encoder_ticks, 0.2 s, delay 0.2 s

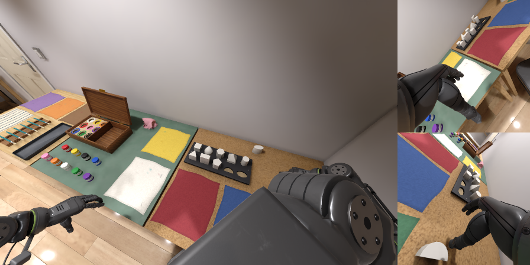R joints -55 23 60 94 95 -72 -83, 99 -542 875, 1 0 -100, 92 38 0, 67, tips 12 0 105, 20 79 105, 5 79 105, -8 34 56, -18 33 50. L joints 16 57 -26 114 80 -67 -39, 421 221 962, 0 0 -100, -34 94 0, 81, tips 13 10 103, 18 -89 104, 3 -90 105, -11 -90 102, -24 -88 86. Torso joints 825. Base. Camera 118 -45 1496, 58 -38 -72, -55 -84 0
1417,2312,2731,3119,3125,1232,1100,67,12,0,105,20,79,105,5,79,105,-8,34,56,-18,33,50,2230,2692,1754,3342,2964,1283,1601,81,13,10,103,18,-89,104,3,-90,105,-11,-90,102,-24,-88,86,825,0,0,2048

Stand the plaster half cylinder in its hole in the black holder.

1353,2385,2696,2981,3236,1179,856,67,13,-1,105,20,79,105,5,79,105,-8,34,55,-17,33,50,2231,2692,1754,3343,2964,1282,1602,81,13,10,103,18,-89,104,3,-89,105,-11,-90,102,-24,-88,86,824,0,0,2048
